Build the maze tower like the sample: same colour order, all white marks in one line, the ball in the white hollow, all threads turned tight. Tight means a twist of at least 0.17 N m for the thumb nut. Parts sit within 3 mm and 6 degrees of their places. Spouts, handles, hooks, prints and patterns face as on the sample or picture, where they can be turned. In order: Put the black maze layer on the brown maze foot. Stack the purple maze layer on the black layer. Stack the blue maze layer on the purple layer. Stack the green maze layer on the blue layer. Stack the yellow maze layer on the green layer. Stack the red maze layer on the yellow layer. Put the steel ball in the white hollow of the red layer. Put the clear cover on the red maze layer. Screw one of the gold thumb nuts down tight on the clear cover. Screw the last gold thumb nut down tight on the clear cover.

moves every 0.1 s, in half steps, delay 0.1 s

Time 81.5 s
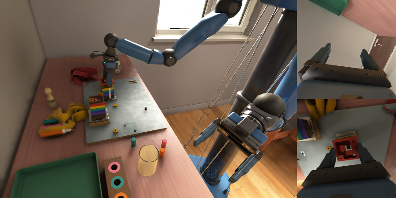C536 R449626459486599493458500591067e535585469 L543582307424531443563514423094e642606381

R502510500
R502512500
R500510500
R500510500
R500510500
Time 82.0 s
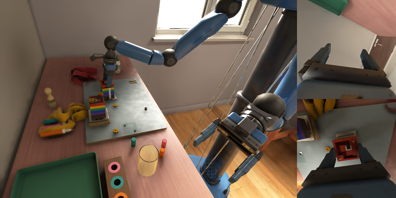C536 R449629459486599494457500590067e536585469 L543582307424531443563514423094e642606381

R500508500500500500513
R500504500
hold
hold
hold
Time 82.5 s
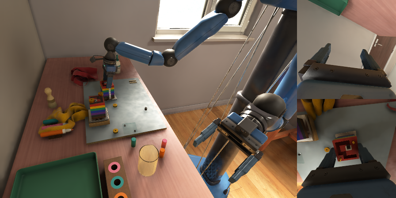C536 R449631459486599494457500590075e536585469 L543582307424531443563514423094e642606381

hold
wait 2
R502484500
R502468500
R508446498500488500500
R515432494501476498460
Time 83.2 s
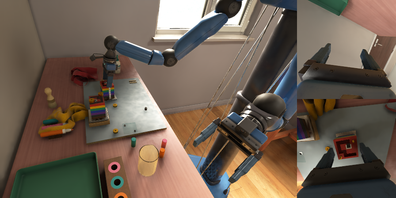C536 R449627459486599494457500590080e536585469 L543582307424531443563514423094e642606381

R534446487501468498460
R554474478501460498460
R570506474504452499500
R577526470504446501460
R579534470505442503464
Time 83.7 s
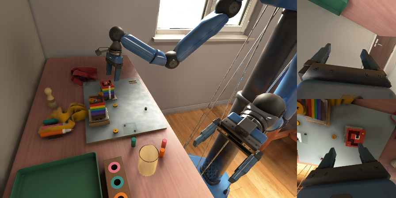C536 R461617455489599492430498571063e541589468 L543582307424531443563514423094e642606381

R577534470505442505500
R577536470507442504500
R577536470507442504500
R577536470507442502500
R577536470509444502500
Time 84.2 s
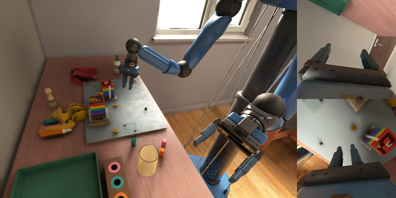C536 R482627446490599492403492522027e560600466 L543582307424531443563514423094e642606381

R578536472510444499500
R576538473510444498500
R570542474509452494500
R559544481508462492500
R540536488506476490500
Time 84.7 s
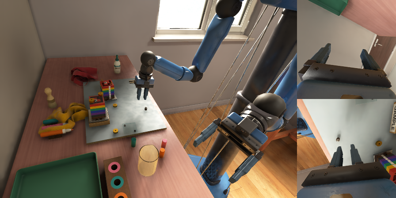C536 R503638438494600497405493469027e577605467 L544582307424531443563514423094e642606381

R523524492504490493500
R509512496503498495500
R502504500
hold
hold
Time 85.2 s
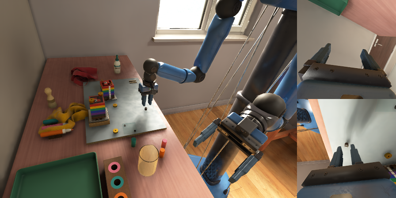C536 R509644436500600500409500459027e580606467 L543582307424531443563514423094e642606381

R500506502
R499514502
R499520502
R500524500498498500500
R500522500
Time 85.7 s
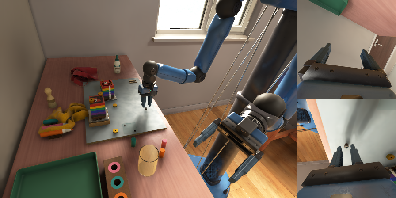C536 R509647436500600500409500459027e580606468 L543582307424531443563514423094e642606381

R500514500500500500500
R500508500
hold
hold
R500498500500500500494
hold
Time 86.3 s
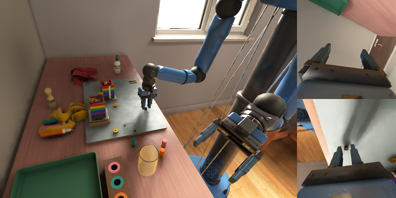C536 R509650436500600500409500458027e581606468 L543582307424531443563514423094e642606381

hold
R500500500500500500494
hold
R500500500500500500495
hold
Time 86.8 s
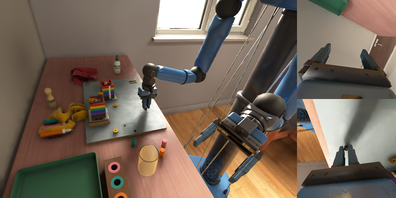C536 R509650436500600500409500458010e581606468 L543582307424531443563514423094e642606381

R500498500500500500497
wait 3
R500500502500500500497
hold
R502500500
hold
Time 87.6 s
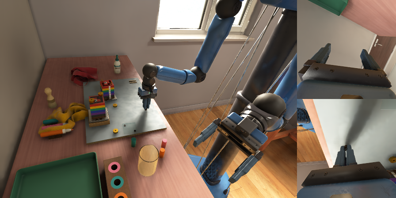C536 R509650436500600500409500458008e581606468 L543582307424531443563514423094e642606381

hold
hold
R500488500
R497474503500498500500
R479468507500490500500
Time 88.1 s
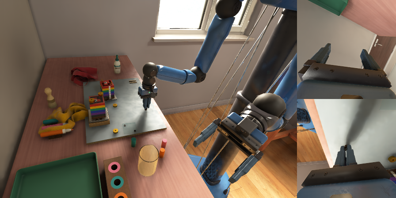C536 R509648436500600500409500458008e581606468 L543582307424531443563514423094e642606381

R460466514500482500500
R439462521500476502500
R422456528500472502500
R415454532499468504500
R413452532500468506500
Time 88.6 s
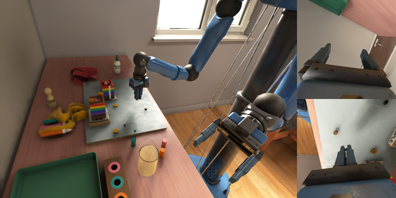C536 R494637442499600499420498440008e569603466 L543582307424531443563514423094e642606381

R413452532500470506500
R413452532501470506500
R415454532503470503500
R415454532502470500500
R415454532503470495500
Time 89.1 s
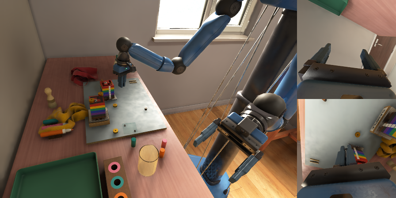C536 R470625451496600499442496419008e549594465 L544582307424531443563514423094e642606381

R417458531502472493500
R425468529501476496500
R435482527501480498500
R455510518500486500500
R474534511500492502500
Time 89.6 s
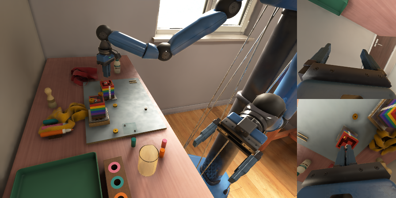C536 R449617459501600500462500407008e527576467 L543582307424531443563514423094e642606381

R489538505500496502500
R496530501
R500518498500498500500
hold
R502498500
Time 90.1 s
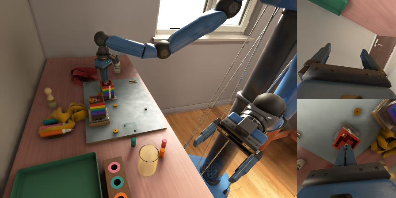C536 R446625460501600500465500406008e525574468 L543582307424531443563514423094e642606381

hold
hold
R500506500
R500512500
R500512498
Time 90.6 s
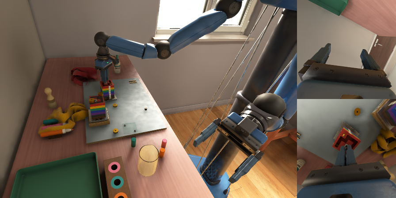C536 R447625460501600500465500406008e525574468 L543582307424531443563514423094e642606381

R501512498
R502510500
R500508502498500500509
hold
R500500500
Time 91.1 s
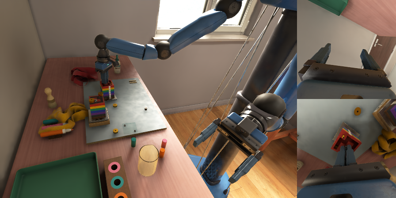C536 R447628460500600499465499406008e526575468 L543582306424531443563514423094e642606381

hold
hold
hold
R500486500
R502470500
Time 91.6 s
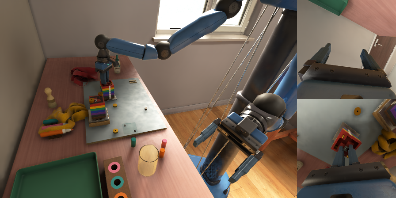C536 R447628460500600499465499406017e526575468 L543582307424531443563514423094e642606381

R503450497500498502500
R508438492502494500540
R517450477502492500540
R525472461500490500540
R540502445500486500540
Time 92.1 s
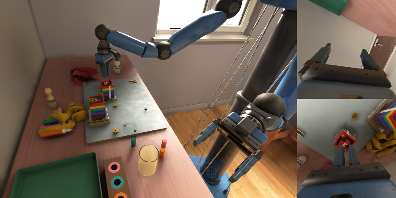C536 R449615457500600500470500405017e526575466 L543582307424531443563514423094e642606381

R547524432500482500540
R552536427500480498540
R551538425500480498540
R553542425500480500500
R553542425500480500500
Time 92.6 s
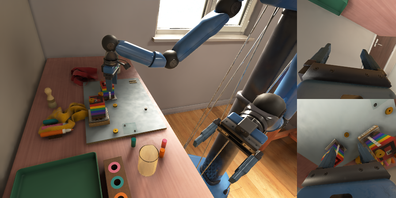C536 R462623437500600500487500401077e535583459 L543582306424531443563514423094e642606381

R553540425500478500500
R551540425500478500500
R551540425500480500500
R551540425500480500500
R553540425500480500500
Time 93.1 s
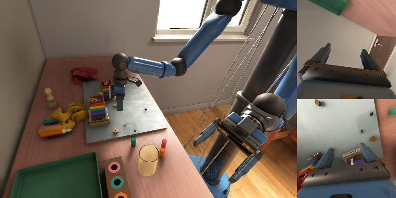C536 R476634416500600500508501400083e546589451 L543582307424531443563514423094e642606381

R552540427500480500500
R544542437500484500500
R535542450500488500500
R523534467
R512524483498498500500
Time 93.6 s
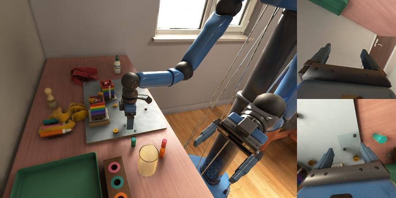C536 R488646398499600501523501403083e553591444 L544582306424531443563514423094e642606381

R504514493
hold
hold
R500498500
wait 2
R502510501500498498500
